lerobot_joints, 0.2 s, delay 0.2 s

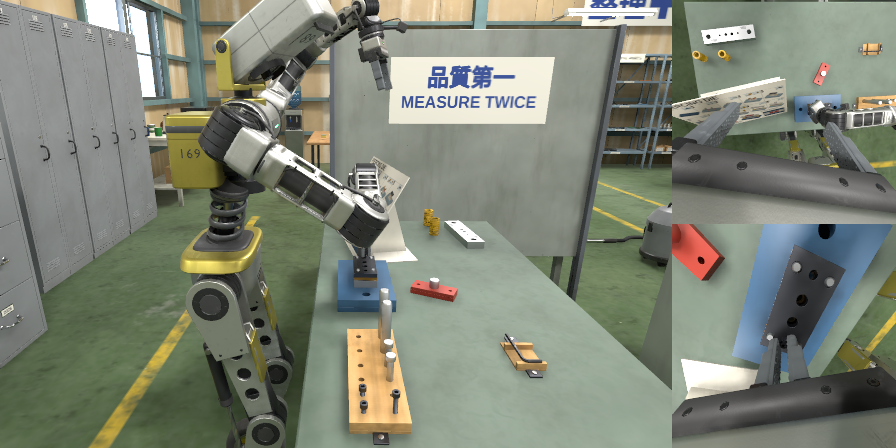R joints 57 9 -81 101 -122 99 145, 332 37 91, 0 0 -100, -84 -54 0, 10. L joints 153 47 -113 99 -55 94 32, 395 209 520, 28 -9 -96, -30 -96 0, 110. Torso joints 473. Base. Camera 232 -1042 509, 2 95 -30, 100 -2 0
{"right_j1.pos": 56.6, "right_j2.pos": 8.7, "right_j3.pos": -80.7, "right_j4.pos": 101.1, "right_j5.pos": -122.1, "right_j6.pos": 98.9, "right_j7.pos": 144.6, "right_grip.pos": 9, "left_j1.pos": 152.9, "left_j2.pos": 47.0, "left_j3.pos": -113.4, "left_j4.pos": 99.1, "left_j5.pos": -54.5, "left_j6.pos": 93.9, "left_j7.pos": 31.7, "left_grip.pos": 100, "t1.pos": 472.5, "forward.pos": 0.0, "left.pos": 0.0, "turn_left.pos": 0.0}

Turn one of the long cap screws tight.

{"right_j1.pos": 56.7, "right_j2.pos": 8.8, "right_j3.pos": -81.0, "right_j4.pos": 101.2, "right_j5.pos": -122.1, "right_j6.pos": 98.7, "right_j7.pos": 143.5, "right_grip.pos": 23, "left_j1.pos": 152.9, "left_j2.pos": 46.9, "left_j3.pos": -113.4, "left_j4.pos": 99.1, "left_j5.pos": -54.5, "left_j6.pos": 93.9, "left_j7.pos": 31.7, "left_grip.pos": 100, "t1.pos": 472.4, "forward.pos": 0.0, "left.pos": 0.0, "turn_left.pos": 0.0}
